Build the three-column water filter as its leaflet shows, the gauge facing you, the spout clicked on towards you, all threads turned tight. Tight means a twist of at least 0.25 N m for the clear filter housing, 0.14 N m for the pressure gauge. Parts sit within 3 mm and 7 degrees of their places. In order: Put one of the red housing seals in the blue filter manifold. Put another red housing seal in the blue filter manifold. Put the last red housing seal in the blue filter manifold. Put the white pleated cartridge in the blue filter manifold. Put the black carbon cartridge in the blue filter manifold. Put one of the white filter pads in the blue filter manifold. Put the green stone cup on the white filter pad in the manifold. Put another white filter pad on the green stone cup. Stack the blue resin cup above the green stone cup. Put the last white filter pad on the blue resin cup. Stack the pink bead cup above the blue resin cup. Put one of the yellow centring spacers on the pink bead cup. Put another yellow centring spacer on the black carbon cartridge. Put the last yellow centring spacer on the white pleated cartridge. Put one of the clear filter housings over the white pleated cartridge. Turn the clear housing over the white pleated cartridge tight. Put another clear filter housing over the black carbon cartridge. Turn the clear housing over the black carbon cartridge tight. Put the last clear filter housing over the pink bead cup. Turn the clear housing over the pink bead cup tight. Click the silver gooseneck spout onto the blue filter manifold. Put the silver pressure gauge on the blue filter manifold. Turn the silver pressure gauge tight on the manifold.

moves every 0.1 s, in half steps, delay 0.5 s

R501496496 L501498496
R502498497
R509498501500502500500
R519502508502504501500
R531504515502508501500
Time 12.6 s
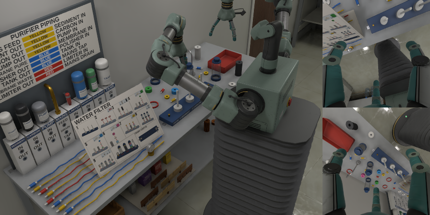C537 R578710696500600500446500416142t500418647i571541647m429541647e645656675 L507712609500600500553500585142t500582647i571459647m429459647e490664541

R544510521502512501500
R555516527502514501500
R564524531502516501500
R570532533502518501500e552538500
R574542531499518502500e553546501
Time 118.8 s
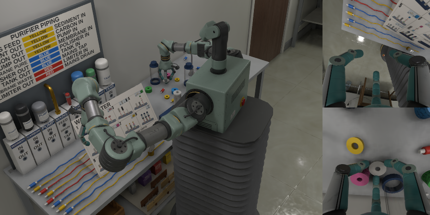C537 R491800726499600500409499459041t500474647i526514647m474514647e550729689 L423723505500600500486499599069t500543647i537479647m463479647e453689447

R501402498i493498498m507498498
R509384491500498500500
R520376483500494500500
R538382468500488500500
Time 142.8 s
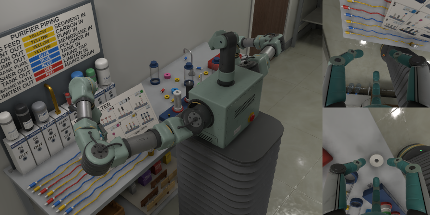C537 R594789705500600500476500403058t500463647i532519647m468519647e635708652 L420723506500600500503500600069t500543647i537479647m463479647e439689443

hold
R501502498
hold
hold
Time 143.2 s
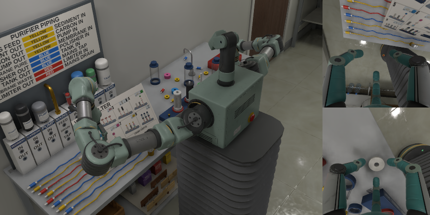C537 R594798705500600500475500403058t500463647i532519647m468519647e633711654 L420723506500600500503500600069t500543647i537479647m463479647e439689443

R501502498
hold
R501504498
hold
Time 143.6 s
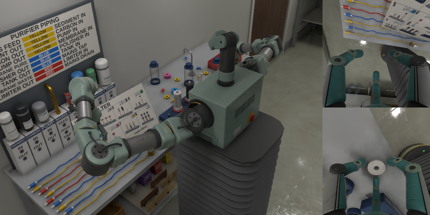C537 R594800705500600500475500403058t500463647i532518646m468518646e632711654 L420723506500600501503499600069t500543647i537479647m463479647e439689443

hold
Rt500508500i493496501m507496501
Rt500512500i490495500m510495500
Rt500512500m510494500
Rt500505500i490495500m506497500
Ri499499500m501499500
Rt500503499i496498499m504498499
Rt500506497i494496497m508496497
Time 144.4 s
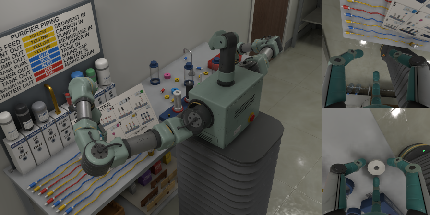C537 R594800705500600500475500403054t500467647i531517647m469517647e632711654 L420723506500600501503499600069t500543647i537479647m463479647e439689443

hold
R501494498t500506498i493496498
R501474498
R497444496
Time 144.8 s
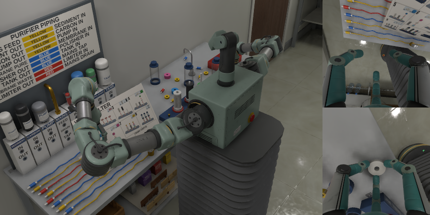C537 R594800705500600500475500403040t500474647i525515647m475514647e632711654 L420723506500600501503499600069t500543647i537479647m463479647e439689443

R488412492
R476394486
R459388478
R445392471
R432402465
R420416459
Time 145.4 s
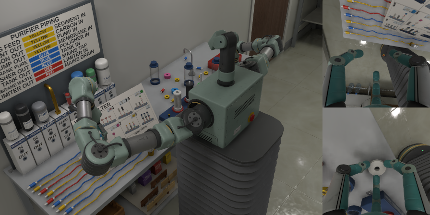C537 R594794705500600500475500403038t500475646i525514647m476514646e635709652 L420723506500600500504500600069t500543647i537479647m463479647e439689443

R409428454e459488525 Le499500502
R402438450
R398446449
R396454448
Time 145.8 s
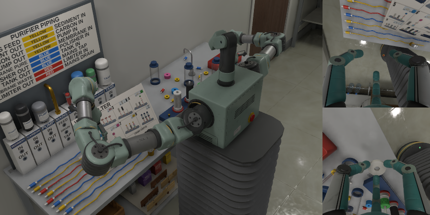C537 R586775701500600501475501403038t500475646i525514647m476514646e636705652 L420723506500600500503500600069t500543647i537479647m463479647e439689443

R395458447
R402466450
R414478454
R434492466
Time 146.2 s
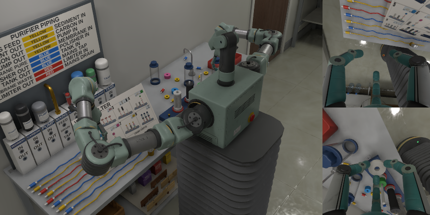C537 R569762693500600501475501403038t500475646i525514647m476514646e628704657 L420723506500600500503500600069t500543647i537479647m463479647e439689443

R458508477
R479514488
hold
hold
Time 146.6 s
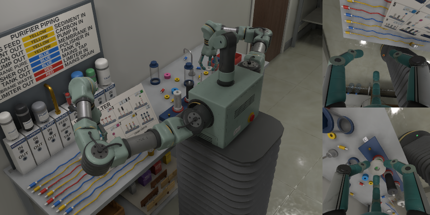C537 R550756684500600500475500403038t500475646i525514647m476514646e616703662 L420723506500600500503500600069t500543647i537479647m463479647e439689443

hold
R503498499
hold
hold
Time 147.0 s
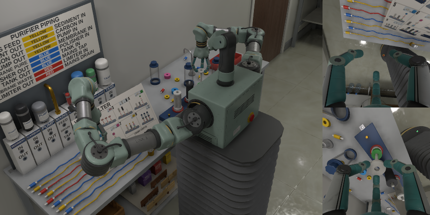C537 R542757680500600500475500403038t500475646i525514647m476514646e611704664 L420723506500600500503500600069t500543647i537479647m463479647e439689442

hold
Ri493495497
hold
R503498499
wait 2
R504510500
R504520502
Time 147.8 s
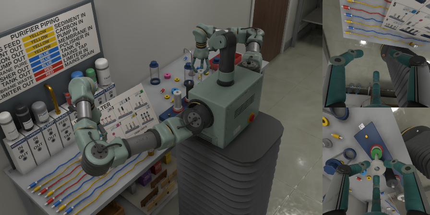C537 R542757680500600500475500403038t500475646i525514647m476514646e611704663 L420723506500600500503500600069t500543647i537479647m463479647e439689442

R504530502
R502534501
R503550499
R503564499
R503572499
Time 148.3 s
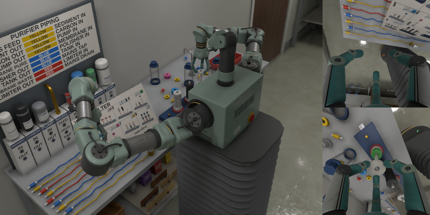C537 R543758680500600500475500403038t500475646i525514646m476514646e611704663 L420723506500600500503500600069t500543647i537479647m463479647e439689442

R503566499
R503550499
R501534498
R501516498
